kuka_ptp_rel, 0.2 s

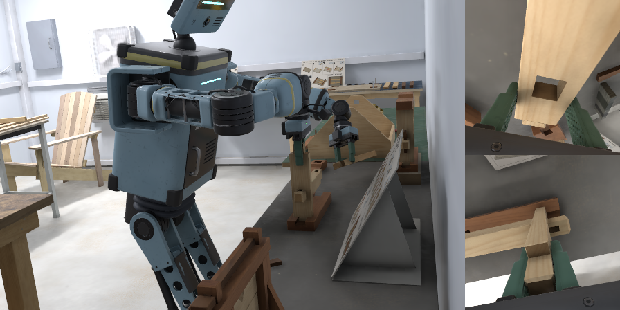R joints 98 31 -85 111 -94 94 -99, 412 -99 199, 1 0 -100, -2 -100 0, 22. L joints 69 68 -73 80 116 -63 54, 469 402 69, 11 -56 -82, 80 -44 40, 56. Torso joints 492. Base. Camera 739 -1561 561, -33 92 -22, 94 32 -9

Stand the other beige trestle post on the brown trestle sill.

R: PTP_REL {A1 0.17, A2 0.01, A3 0.10, A4 0.12, A5 0.06, A6 0.10, A7 0.10}
R: GRIP(9.9)
L: PTP_REL {A1 -1.63, A2 1.75, A3 0.13, A4 4.15, A5 4.43, A6 3.58, A7 -17.90}
L: GRIP(42.7)
